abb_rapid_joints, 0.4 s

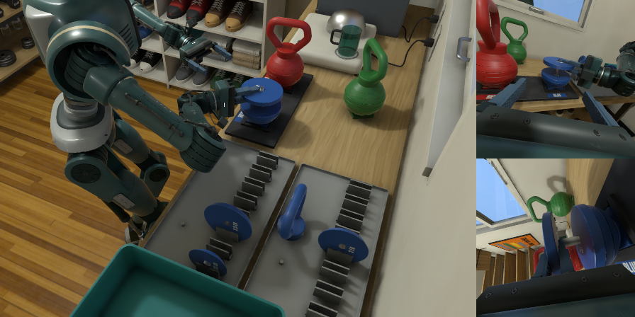R joints 59 39 -108 121 -41 -85 17, 474 -100 970, 99 13 -4, -3 -1 -100, 14. L joints 11 60 -49 126 -14 1 -122, 392 82 972, 55 -83 -11, -83 -56 -1, 110. Torso joints 434. Base. Camera 189 -1044 1712, 17 67 -72, 97 -24 0
T_ROB_R: MoveAbsJ [59.5,39.4,-108.1,121.3,-41.0,-84.6,16.5], vmax, fine, tool0;
T_ROB_R: g_MoveTo 14.0;
T_ROB_L: MoveAbsJ [11.1,59.5,-48.8,126.1,-13.5,1.1,-122.1], vmax, fine, tool0;
T_ROB_L: g_MoveTo 110.0;
Set_torso [433.8];
Set_base [0.0,0.0,0.0];

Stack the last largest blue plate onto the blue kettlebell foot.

T_ROB_R: MoveAbsJ [57.6,38.7,-108.7,118.8,-43.6,-84.6,18.1], vmax, fine, tool0;
T_ROB_R: g_MoveTo 0.0;
T_ROB_L: MoveAbsJ [10.9,59.5,-48.6,126.2,-13.6,1.1,-122.1], vmax, fine, tool0;
Set_base [0.0,-0.1,0.0];
